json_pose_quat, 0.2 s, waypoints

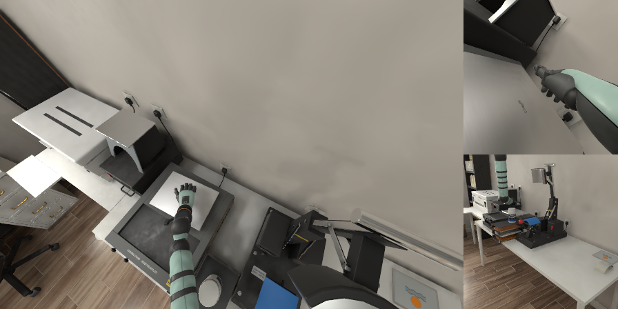R 377 374 199, 30 19 -94, 73 58 35, 0, tips 64 96 80, 24 80 105, 5 84 111, -14 79 106, -33 68 91. Base. Head 29 57. Camera 261 34 1045, 47 26 -84, 48 -88 0
{"arm": {"position": [0.377, 0.374, 0.199], "rotation": [0.095, 0.431, 0.884, 0.152], "gripper": 0.000, "thumb": [0.064, 0.096, 0.080], "index": [0.024, 0.080, 0.105], "middle": [0.005, 0.084, 0.111], "ring": [-0.014, 0.079, 0.106], "little": [-0.033, 0.068, 0.091]}, "base": [0.000, 0.000, 0.000], "head": [0.502, 1.001]}

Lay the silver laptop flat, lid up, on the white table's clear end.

{"arm": {"position": [0.422, 0.377, 0.191], "rotation": [0.094, 0.419, 0.891, 0.147], "ring": [-0.014, 0.079, 0.105], "little": [-0.032, 0.068, 0.091]}}
